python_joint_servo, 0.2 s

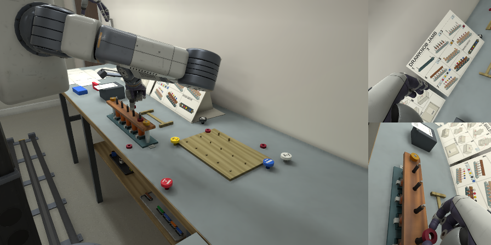R joints 69 43 -97 130 36 -59 51, 392 -37 113, 0 0 -100, 67 74 0, 9, tips 18 30 107, 18 62 108, 6 45 62, -10 42 56, -22 42 51. L joints 95 74 -64 96 105 -85 -14, 511 377 432, 0 0 -100, -77 64 0, 96, tips 15 12 123, 21 -106 124, 4 -106 125, -13 -107 122, -28 -104 102. Torso joints 805. Base. Camera -201 -862 509, 67 61 -42, 68 -74 -1
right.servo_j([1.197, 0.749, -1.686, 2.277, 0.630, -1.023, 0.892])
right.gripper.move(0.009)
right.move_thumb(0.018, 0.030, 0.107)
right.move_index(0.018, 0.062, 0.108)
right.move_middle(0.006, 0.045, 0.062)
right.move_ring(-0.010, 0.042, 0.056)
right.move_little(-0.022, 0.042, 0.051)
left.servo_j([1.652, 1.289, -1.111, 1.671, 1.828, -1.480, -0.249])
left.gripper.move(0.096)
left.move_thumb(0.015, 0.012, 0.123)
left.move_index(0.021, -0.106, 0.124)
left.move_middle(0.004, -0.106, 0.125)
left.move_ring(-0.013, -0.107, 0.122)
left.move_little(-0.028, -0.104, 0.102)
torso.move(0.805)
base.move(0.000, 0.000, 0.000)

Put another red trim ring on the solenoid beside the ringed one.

right.servo_j([1.175, 0.747, -1.694, 2.262, 0.605, -1.010, 0.890])
right.gripper.move(0.000)
right.move_thumb(0.018, 0.035, 0.104)
right.move_index(0.019, 0.055, 0.105)
right.move_ring(-0.010, 0.041, 0.057)
right.move_little(-0.021, 0.042, 0.051)
